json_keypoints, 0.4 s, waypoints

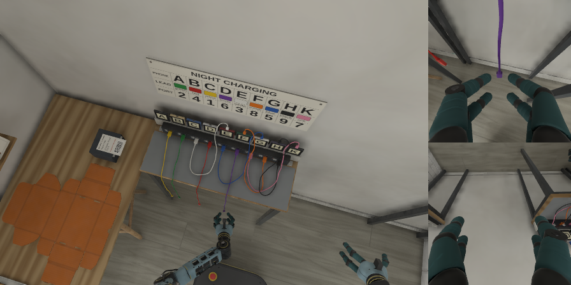R 390 -350 1056, 57 0 -82, 0 100 0, 112, tips 19 -66 131, 19 66 131, -19 66 131, -19 -66 131. L 443 147 513, 71 18 -68, 25 -97 0, 26, tips 19 21 131, 19 -21 132, -19 -21 131, -19 21 131. Base. Camera 249 139 2227, 32 10 -94, 28 -96 0
{"right": {"points": [322.0, -350.2, 1154.3, 390.4, -415.9, 1055.6, 390.5, -284.2, 1055.9], "thumb": [18.6, -65.9, 131.1], "index": [18.6, 65.8, 131.2], "middle": [-18.6, 65.8, 131.2], "ring": [-18.6, -65.8, 131.2]}, "left": {"points": [357.5, 125.6, 595.2, 448.4, 124.8, 513.5, 437.0, 169.5, 513.4], "thumb": [19.1, 20.9, 131.1], "index": [18.6, -21.4, 131.5], "middle": [-18.6, -20.8, 130.9], "ring": [-18.6, 20.8, 130.9]}, "base": [0.0, 0.0, 0.000]}

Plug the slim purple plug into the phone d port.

{"right": {"points": [322.0, -350.1, 1154.3, 390.4, -416.0, 1055.8, 390.5, -284.3, 1055.8], "thumb": [18.6, -65.8, 131.2], "index": [18.6, 65.7, 131.2], "middle": [-18.6, 65.7, 131.2], "ring": [-18.6, -65.7, 131.2]}, "left": {"points": [369.4, 130.3, 563.2, 467.2, 129.9, 489.9, 456.0, 174.6, 489.3], "index": [18.6, -21.3, 131.6], "middle": [-18.6, -20.9, 130.9], "ring": [-18.6, 20.9, 130.9]}}
